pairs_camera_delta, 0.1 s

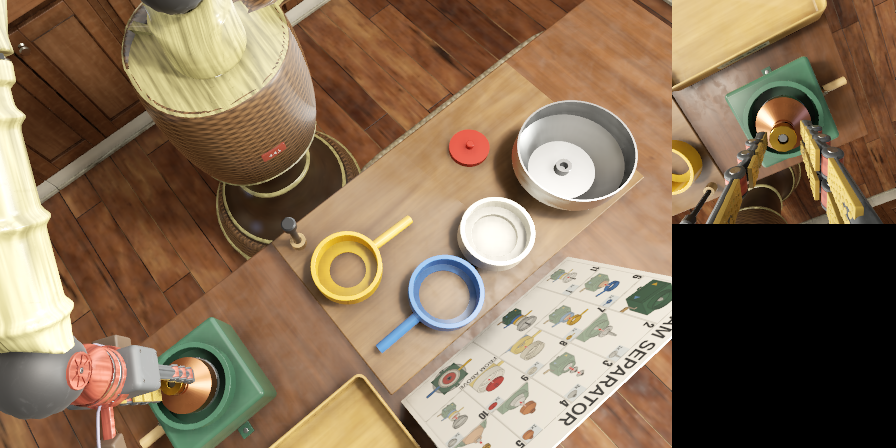R -248 233 714, 11 34 94, -96 29 1, 42. Camera 939, -11 -34 -94

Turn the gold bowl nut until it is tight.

position x=+0 y=+0 z=+0 rotation rx=-1.5 ry=-6.3 rz=-17.3
